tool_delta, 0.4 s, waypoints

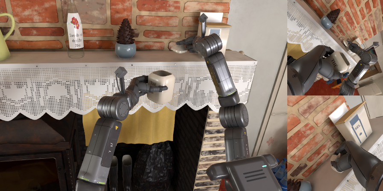R 178 231 1045, -72 27 64, 66 1 75, 4, tips 14 33 123, 16 60 124, 7 44 63, -10 42 56, -22 41 52. L 63 314 744, 92 3 40, 40 -1 -92, 72, tips 15 -5 125, 21 -92 126, 4 -92 126, -12 -92 122, -27 -88 110. Camera 1968, 2 44 90, 100 -4 0

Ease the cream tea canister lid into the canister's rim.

R501409451518500496496t507532485i505468484m500500500r500500500l501500500 L500500499500500500486t501462494i500525499m500514499r501506500l500500500
